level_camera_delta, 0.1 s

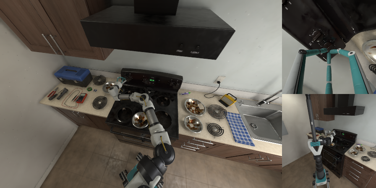R -220 785 892, 21 24 95, -95 28 13, 7, tips 0 -14 198, 5 7 198, -6 4 197. Base. Head -42 50. Camera 966, 0 77 63, 100 0 0

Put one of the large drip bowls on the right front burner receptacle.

R495496478500500500523t500488501i514506501m487508502 B500500500
